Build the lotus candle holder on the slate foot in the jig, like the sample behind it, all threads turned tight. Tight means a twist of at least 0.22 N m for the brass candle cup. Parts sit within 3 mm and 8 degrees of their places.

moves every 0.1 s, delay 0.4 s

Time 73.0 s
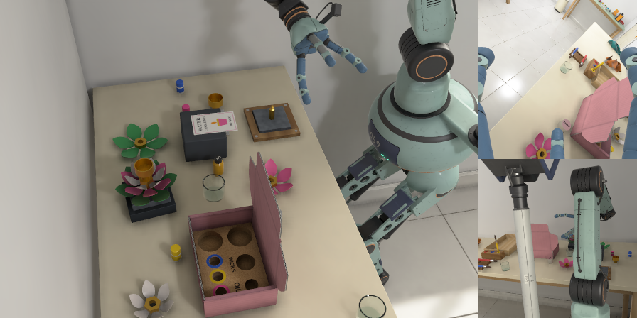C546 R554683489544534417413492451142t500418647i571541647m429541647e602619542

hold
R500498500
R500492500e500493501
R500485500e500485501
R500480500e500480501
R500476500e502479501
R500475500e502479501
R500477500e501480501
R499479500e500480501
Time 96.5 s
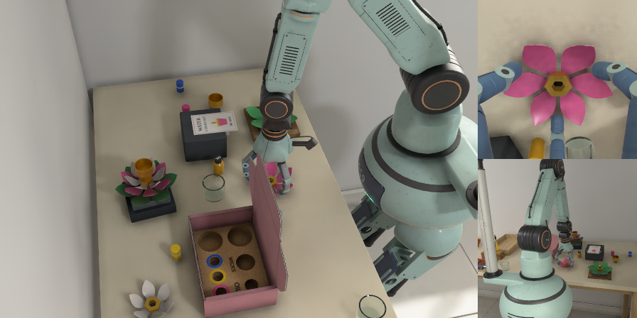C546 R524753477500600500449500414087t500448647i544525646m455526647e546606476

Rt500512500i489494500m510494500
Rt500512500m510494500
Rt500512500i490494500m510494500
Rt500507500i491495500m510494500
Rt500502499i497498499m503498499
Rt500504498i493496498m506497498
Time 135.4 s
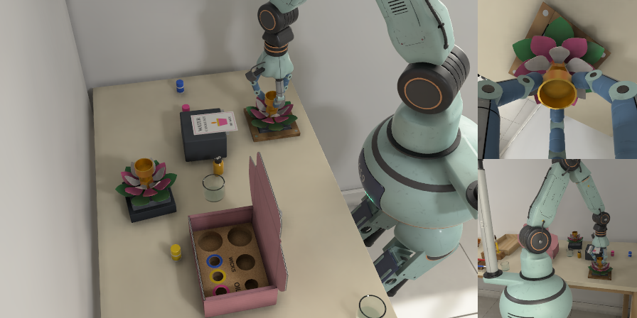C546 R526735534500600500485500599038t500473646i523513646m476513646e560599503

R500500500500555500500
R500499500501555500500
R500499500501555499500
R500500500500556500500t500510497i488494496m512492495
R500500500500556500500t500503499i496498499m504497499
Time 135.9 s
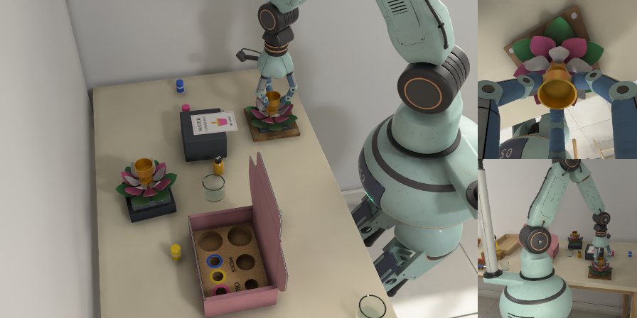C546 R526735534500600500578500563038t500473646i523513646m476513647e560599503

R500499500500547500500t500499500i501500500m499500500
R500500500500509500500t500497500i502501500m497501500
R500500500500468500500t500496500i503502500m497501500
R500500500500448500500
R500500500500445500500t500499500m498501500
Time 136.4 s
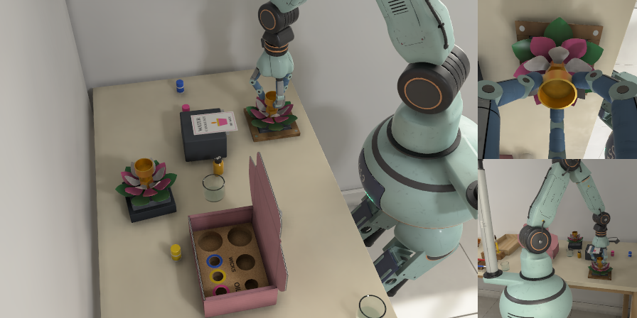C546 R526735534500600500594500466040t500472646i524514646m476514647e560599503

R500500500500445500500m499501500
R500500500500444500500t500499500
R500500500499445500500t500499500i501500500
R500500500499446500500m500501500
R500500500500445500500
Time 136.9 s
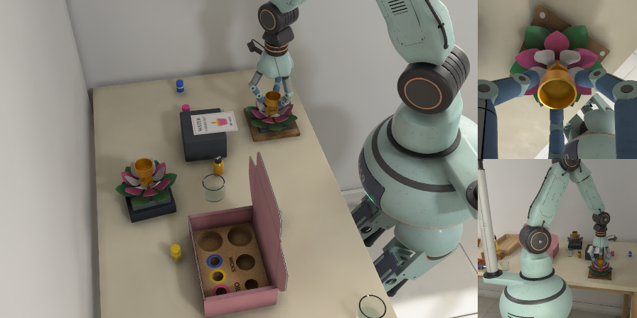C546 R526735534500600500595500531047t500468646i527516647m472515647e560598503

R500500500500444500500
R500500500499444500500
R500500500499445500500
R500500500500445500500
R500500500500445500500
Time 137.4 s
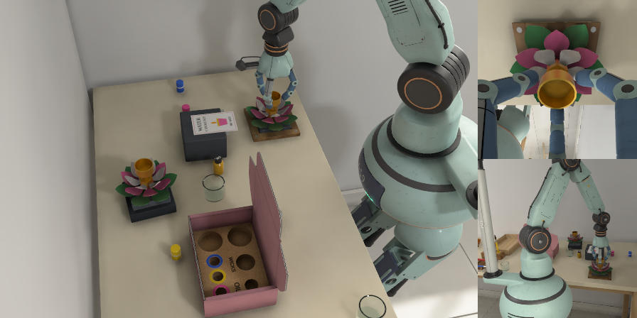C546 R526735534500600500521500598049t500468646i528516647m472516647e560598503

R500500500499445500500
R500500500499444500500
R500500500500445500500
R500500500500445500500
R500500500500445500500
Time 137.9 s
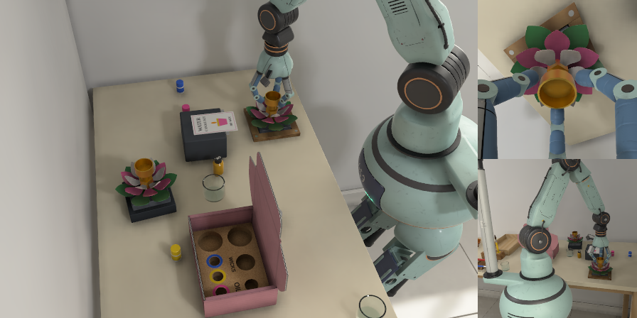C546 R526735534500600500426500568049t500468646i528516647m472516647e560598503

R500500500499445500500
R500500500499445500500
R500500500500445500500
R500500500500445500500
R500500500500445500500
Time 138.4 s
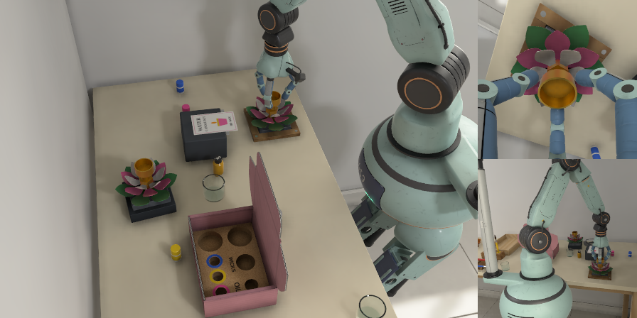C546 R526735534500600500405500470049t500468646i528516647m472516647e560598503

R500500500500445500500
R500500500499445500500t500505500i495498500m505497500
R500500500499445500500
R500500500500449500500t500505500m505497499
R500500500500468500500t500505500i500499500m501499499
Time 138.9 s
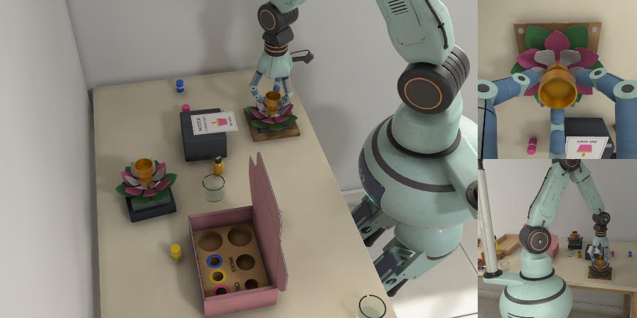C546 R526735534500600500478500403049t500468646i528516647m472516647e560599503

R500500500500489500500t500504499i494495498m507497498
Rt500509497i488491495m514493495
Rt500512495i482488492m519490492
R500500500500504500500t500514494i480488490m521489490
R500500500500523500500t500517492i477486488m524488488
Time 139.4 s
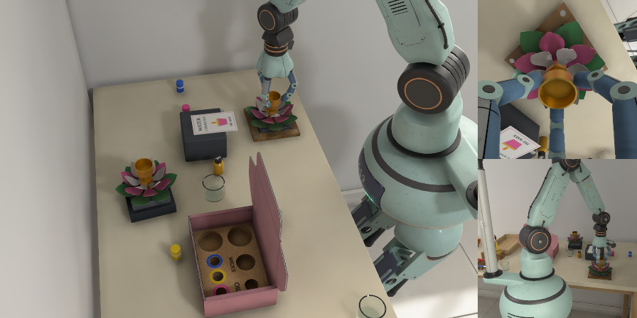C546 R526735534500600500555500416041t500472647i525515647m475514647e560599503

R500499500500544500500
R500499500501554500500t500517492i476487487
R500500500501555500500t500518492i475486486m524487487
R500499500500555500500i474486486
R500499500500556500500t500519492m524486487
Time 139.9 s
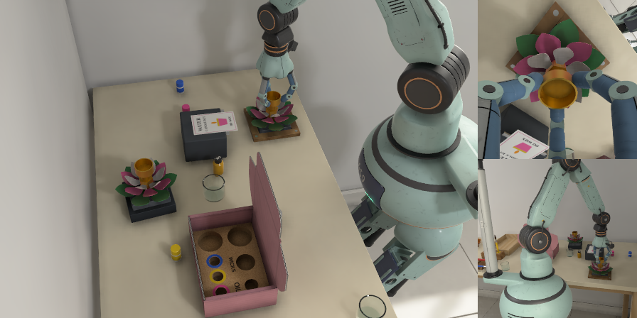C546 R526735534500600500524500403038t500474646i524513647m477513646e560599503

R500499500501556500500
R500499500501555500500
R500499500500555500500
R500499500500555500500
R500499500501555500500
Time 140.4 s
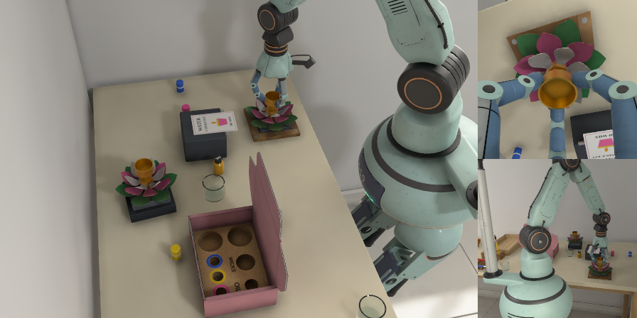C546 R526735534500600500436500423037t500474646i524513646m477513646e560599503

R500499500501555500500
R500499500500555500500
R500499500500555500500
R500499500500555500500
R500499500501555500500
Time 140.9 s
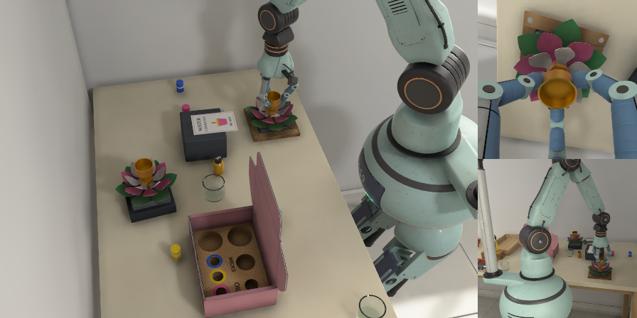C546 R526735534500600500401500517037t500473646i524513646m477513646e560599503

R500499500501556499500
R500499500500556500500
R500499500500555500500
R500499500500555500500
R500499500501555500500
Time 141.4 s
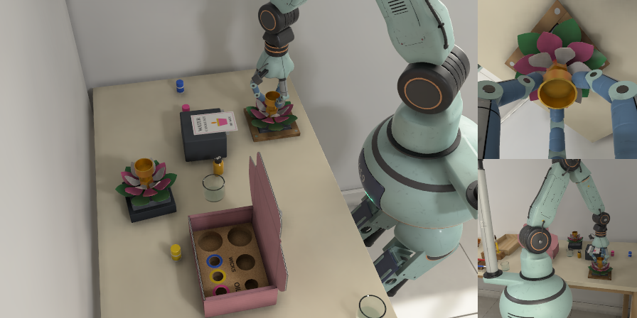C546 R526735534500600500465499594037t500473646i524513646m477513646e560599503

R500499501501556500500
R500499501500555500500
R500499501500555500500i474487486m525488487
R500499500500555500500
R500499500500556500500t500515494i480490490m520491491
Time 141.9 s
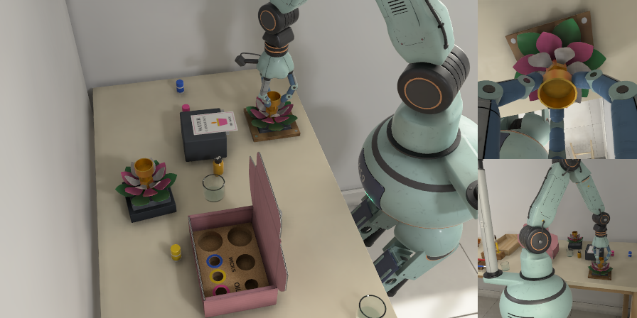C546 R526735534500600500563500578037t500473646i524513646m477513646e560599503

R500499501500555499500t500505499i493496498m507496498
R500499501500547499500t500499500i501500500m499500500
R500500500501509500500t500497500i503501500m497501500
R500500500500468500500t500496500i503502500m497501500
R500500500500449500500
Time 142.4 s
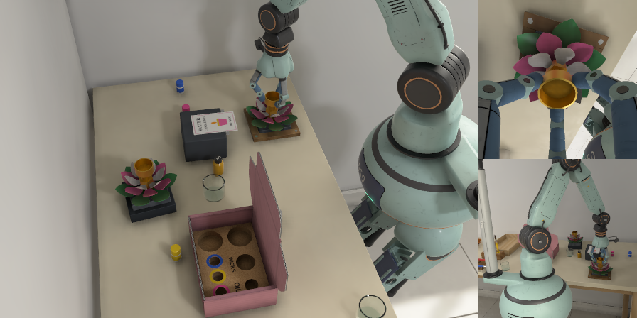C546 R526735534500600500599500484038t500473646i523514646m477513647e560599503

R500500500500444500500i502501500
R500500500499444500500m499501500
R500500500499445500500t500499500
R500500500499445500500m499501500
R500500500500445500500
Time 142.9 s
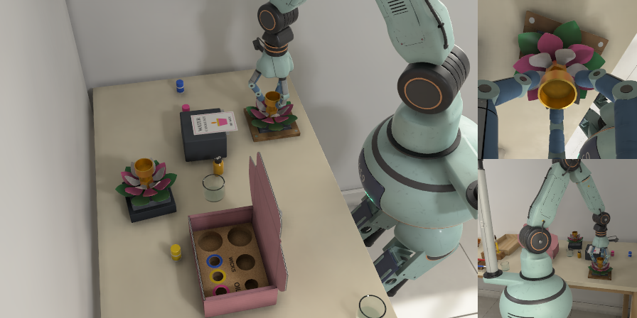C546 R526735534500600500599500510046t500469647i527516647m473514647e560599503

R500500500500445500500
R500500500499445500500
R500500500499445500500m500501499
R500500500499445500500
R500500500500445500500
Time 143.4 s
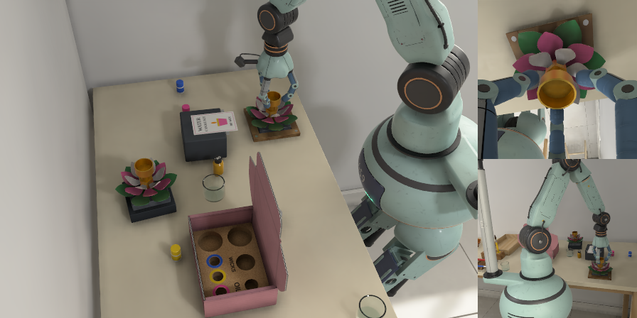C546 R526735534500600500541500591048t500468647i528516647m472515647e560599503

R500500500500445500500
R500500500499446500500
R500500500499445500500
R500500500499444500500
R500500500500445500500
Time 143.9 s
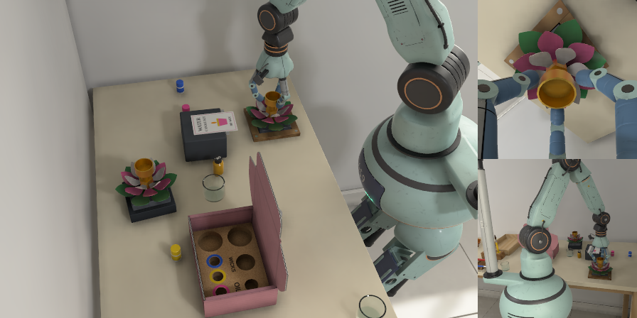C546 R526735534500600500442500581048t500468647i528516647m472516646e560599503

R500500500500445500500
R500500500500445500500
R500500500499445500500
R500500500499445500500
R500500500500444500500
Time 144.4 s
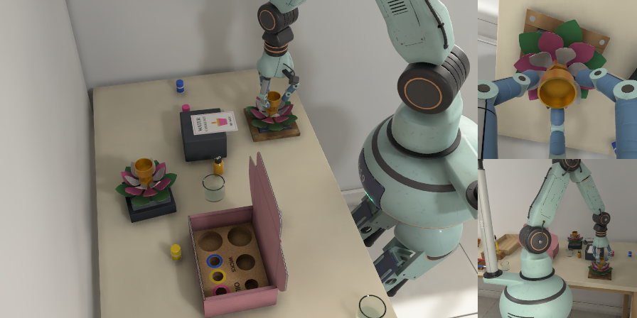C546 R526735534500600500400500491048t500468647i528516647m472516646e560599503

R500500500500445500500
R500500500500445500500
R500500500499444500500t500505500i496497500m504497500
R500500500499445500500m508495500
R500500500500449500500t500505500i495498500m504498500
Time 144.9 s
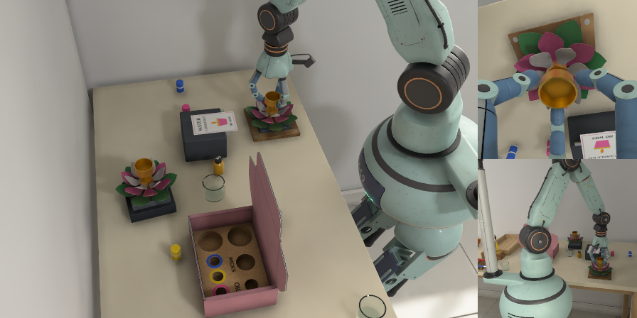C546 R526735534500600500467500406048t500468647i528516647m472516646e560599503

R500500500500468500500i499500500m501500500
R501500500500488500500t500507497i489494496m510496496
Rt500515494i480487490m521490491
Rt500521490i474483485m528486485
R500500500500504500500
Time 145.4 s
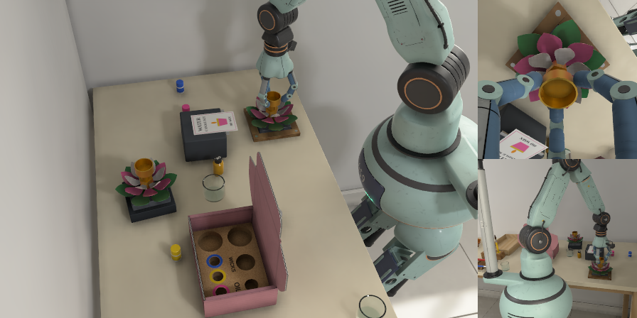C546 R526735534500600500551500414041t500472647i525515647m475513647e560599503

R500499500500522500500i475485486
R500499500500542500500
R500499500501551500500i473486485
R500499500501552500500
R500499500500553500500
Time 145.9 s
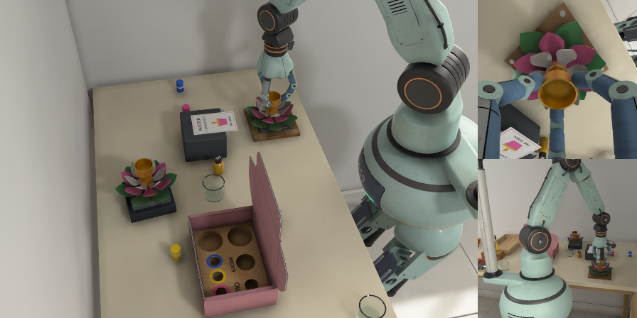C546 R526735534500600500549500413037t500474646i524513646m477513646e560599503

R500499500500553500500
R500499500501553500500
R500499500501552500500
R500499500500552500500
R500500500500553500500
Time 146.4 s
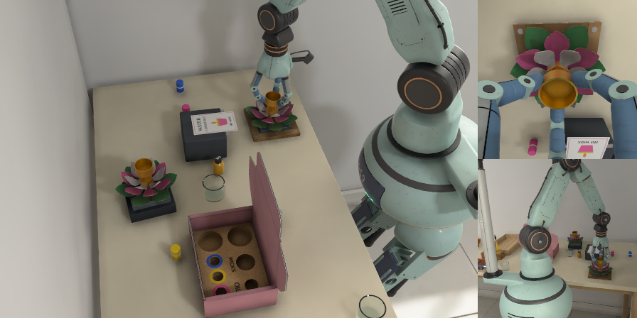C546 R526735534500600500457500410037t500474646i524513646m477513646e560599503

R500500500501553500500
R500499500501553500500i473487485
R499500500500552500500
R499500500500552500500
R499500500500553500500
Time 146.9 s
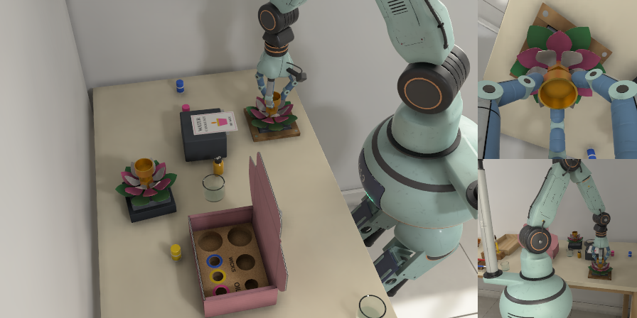C546 R526735534500600500401500487037t500474646i524513646m477513646e560599503

R499500500501553500500
R500500501501553499500
R500500501500550500500
R500500501500542500500
R500500501500532500500i473488486
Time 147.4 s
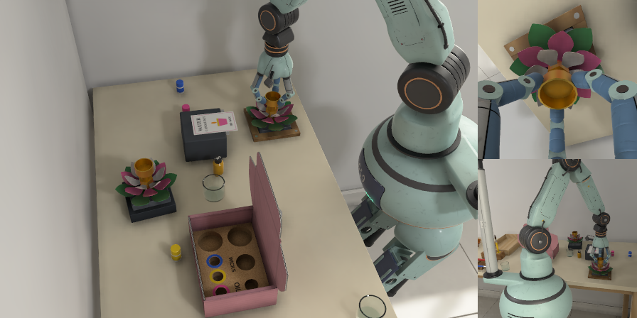C546 R526735534500600500435500576037t500474646i524513646m477513646e560599503

R500500501500527500500
R500500501500527500500
R500500501501527500500
R500500501501526500500
R500500501500526500500
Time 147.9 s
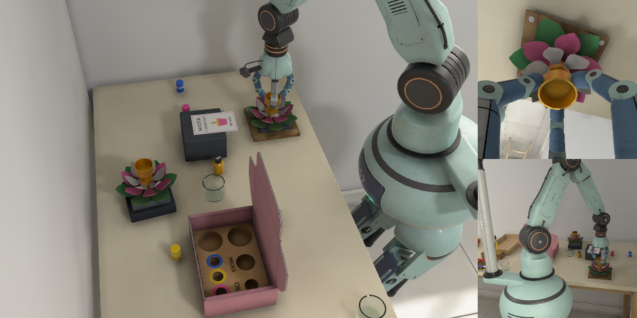C546 R526735534500600500507500600037t500474646i524513646m477513646e560599503

R500500501500527499500
R500500501500527499500
R500500501500527500500
R500500501500526500500
R500500501500526500500
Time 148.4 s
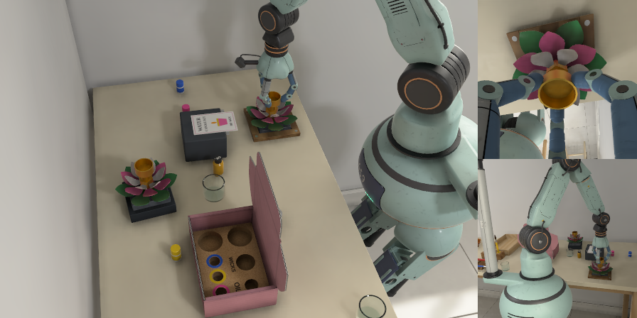C546 R526735534500600500554500584037t500474646i524512646m477513646e560599503

R500500501500527500500i472490486m525485485
R500499501501526500500
R500500501500519500500
R500500501500513500500
R501499501500510500500
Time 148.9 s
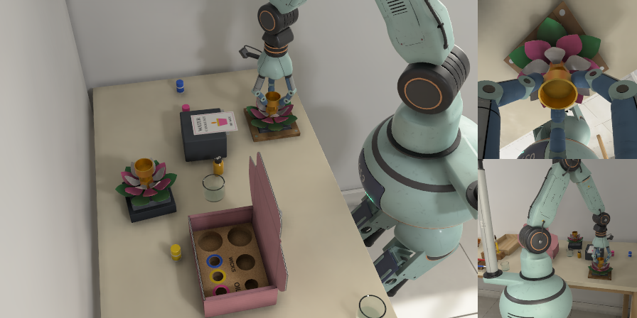C546 R526735534500600500588500548037t500474646i524512646m477514646e560599503

R501500501500509500500
R500500501500509500500
R500499501500510500500
R501499501500510500500t500519492i471491486m524483486
R501500501500509500500
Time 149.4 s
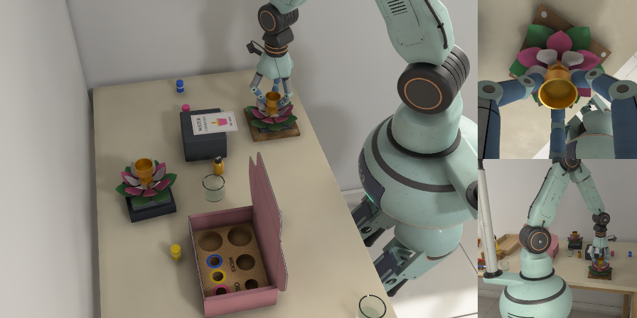C546 R526735534500600500598500521037t500474646i524512646m478514646e560599503

R500500500500497500500i470493485m524482485
R500500500500494500500
hold
hold
hold
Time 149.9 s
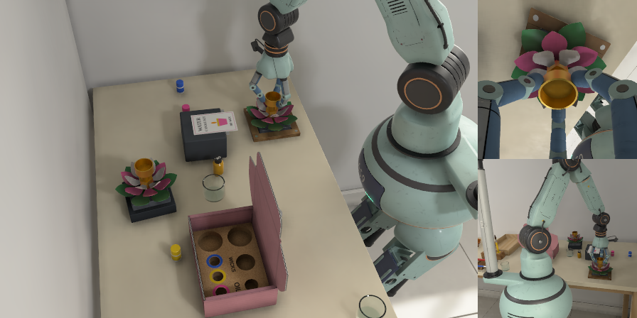C546 R526735534499600500600501507037t500474646i524512646m478514646e560599503

Rt500512496i482493493m516489493
Rt500502499i497499499m503498499
Rt500498500i501501500m499501500
Rt500496500i503502500m497502500
Rt500496500i503503500m497502500
Ri503502500
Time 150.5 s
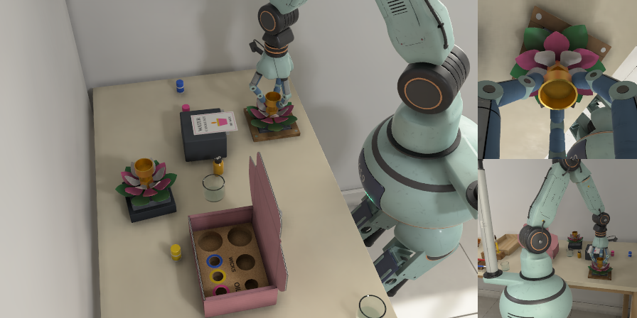C546 R526735534499600500599501512038t500474646i524513646m476514646e560599503

Rt500498500m498501500
Rt500498500i502501500
R500496500t500490500i508505500m492505500
R500488500t500484500i513508500m487508500
R500480501500500502500
R500474501499500506500
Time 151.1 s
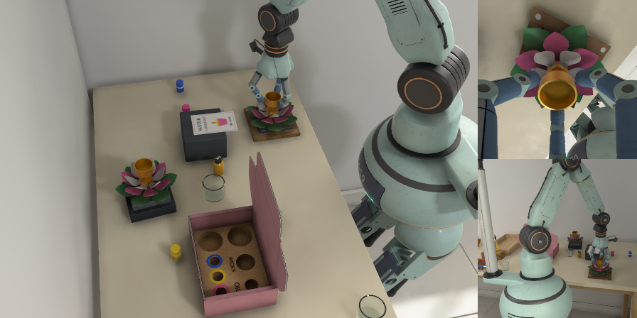C546 R526735534499600500599501512048t500469646i528516646m472516646e560599503

R499473501497500511500
R498479501496500515500
R497484503496500517500m499500500
R496486504496500517500
R495487504496500518500
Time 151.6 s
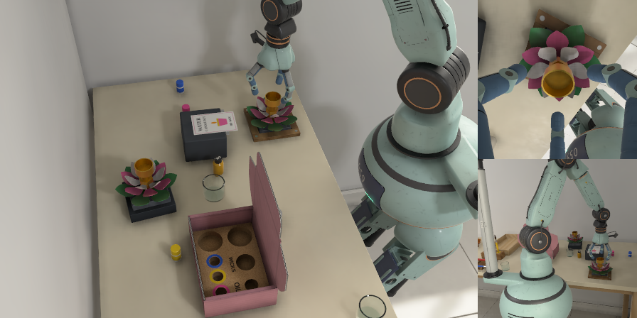C546 R525726534493600499599507512078t500453646i540523646m460524646e569593498

R494488505496500518500
R493488506496500518500
R492488506496500518500
R492489506496500518500
R491490507496500518500
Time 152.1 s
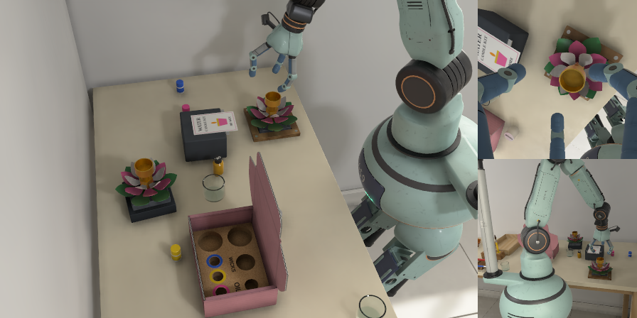C546 R523717536462592492592538510079t500452646i541524646m459524646e577590498

R491490507496500518500
R491491507497500518500
R491491507497500516500
R491491508497500512500
R492493506498500507500
